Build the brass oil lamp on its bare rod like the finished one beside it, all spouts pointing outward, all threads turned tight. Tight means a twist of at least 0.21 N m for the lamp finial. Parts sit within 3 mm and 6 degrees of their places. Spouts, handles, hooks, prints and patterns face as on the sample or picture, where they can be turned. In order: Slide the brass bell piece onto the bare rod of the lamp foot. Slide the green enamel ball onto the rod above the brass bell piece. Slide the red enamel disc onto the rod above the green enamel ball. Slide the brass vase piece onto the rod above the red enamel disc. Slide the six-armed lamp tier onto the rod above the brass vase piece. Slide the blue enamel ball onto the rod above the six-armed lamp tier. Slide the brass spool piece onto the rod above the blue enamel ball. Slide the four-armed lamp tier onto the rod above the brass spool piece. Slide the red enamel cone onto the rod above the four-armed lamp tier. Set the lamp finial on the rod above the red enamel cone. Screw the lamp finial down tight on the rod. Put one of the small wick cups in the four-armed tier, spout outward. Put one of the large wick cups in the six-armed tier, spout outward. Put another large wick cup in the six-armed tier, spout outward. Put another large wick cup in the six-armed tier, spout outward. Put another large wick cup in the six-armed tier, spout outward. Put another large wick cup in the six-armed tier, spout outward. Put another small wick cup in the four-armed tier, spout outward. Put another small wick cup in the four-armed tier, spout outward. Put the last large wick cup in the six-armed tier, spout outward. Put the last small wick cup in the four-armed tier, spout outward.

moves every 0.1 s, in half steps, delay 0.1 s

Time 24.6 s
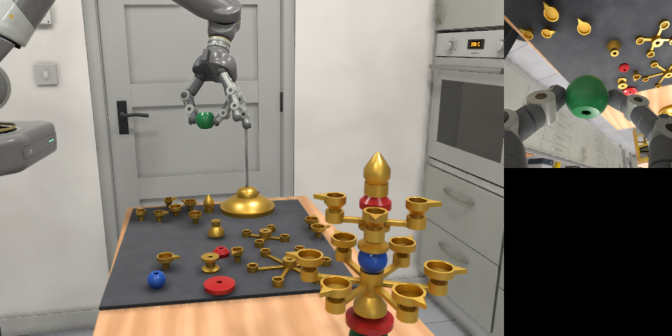C514 R474538546485589457595500467042t500465676i530598675m500530677r470596676e399441544

R567436550500472500500
R572444543498474499500
R571456534498478499500
R552484521501484498500
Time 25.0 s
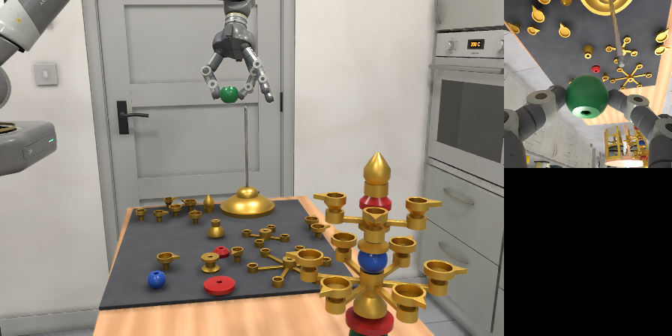C514 R489525556493589455599501486042t500465676i530598675m500530677r470596676e406448549

R529508508501488498500
R512510502
hold
hold
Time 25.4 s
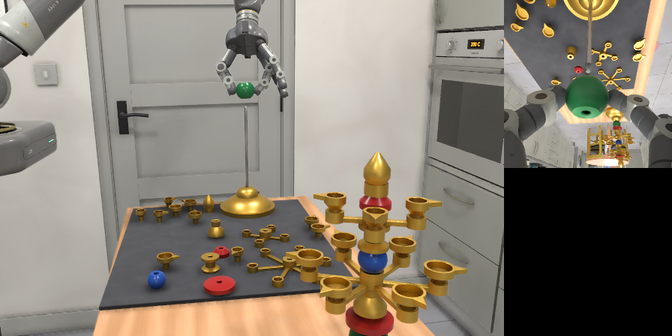C514 R496525558497589455600500494042t500465676i530598675m500530677r470596676e408451550

R498500499
R498502499
R498512499
R499522497
